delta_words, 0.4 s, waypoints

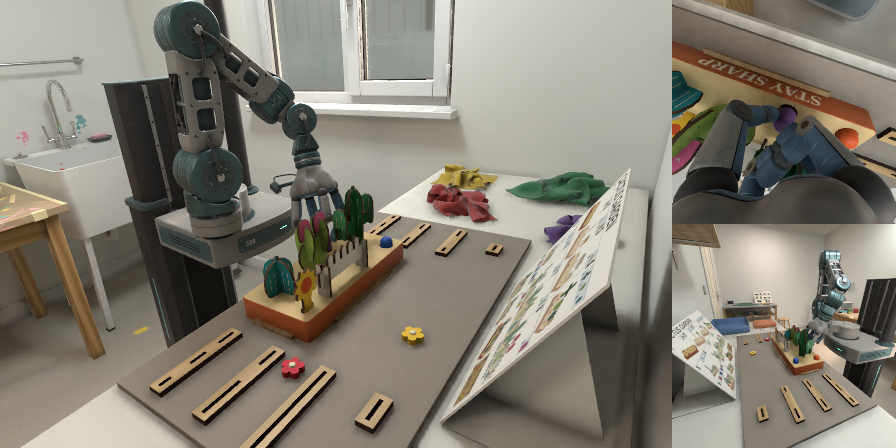R -51 390 853, 16 92 -35, 91 0 42, 24, tips 0 -23 158, -23 0 96, 0 20 158, 17 0 125. Base. Camera 477, -2 39 92, 100 6 0

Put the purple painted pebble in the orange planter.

R left 1 down 9 close 15t500505498i499500503m500493497r503500496 B500500500
